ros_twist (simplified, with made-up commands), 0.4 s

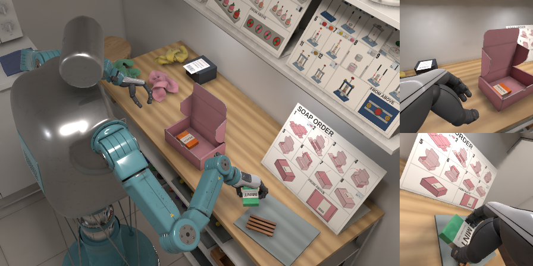R 453 -397 910, 13 -4 -99, 79 -60 12, 51, tips 16 15 124, 21 80 125, 4 80 125. L 374 210 943, 1 -62 -79, -100 -2 0, 29, tips 15 -25 125, 21 -69 125, 4 -69 125. Base. Camera -255 -1020 2170, 42 56 -72, 81 -58 2

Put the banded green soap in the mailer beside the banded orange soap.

right_twist: {linear: {x: -0.027, y: 0.214, z: 0.000}, angular: {x: -0.08, y: -0.12, z: 0.70}}
right_gripper: {position: 0.036}
right_thumb: {thumb_x: 0.000, thumb_y: 0.000, thumb_z: 0.000}
right_index: {index_x: 0.000, index_y: 0.000, index_z: 0.000}
right_middle: {middle_x: 0.000, middle_y: 0.000, middle_z: 0.000}
left_twist: {linear: {x: 0.000, y: 0.000, z: 0.000}, angular: {x: 0.00, y: 0.00, z: 0.00}}
left_gripper: {position: 0.029}
left_thumb: {thumb_x: 0.000, thumb_y: 0.000, thumb_z: 0.000}
left_index: {index_x: 0.000, index_y: 0.000, index_z: 0.000}
left_middle: {middle_x: 0.000, middle_y: 0.000, middle_z: 0.000}
cmd_vel: {linear: {x: 0.000, y: 0.000}, angular: {z: 0.000}}
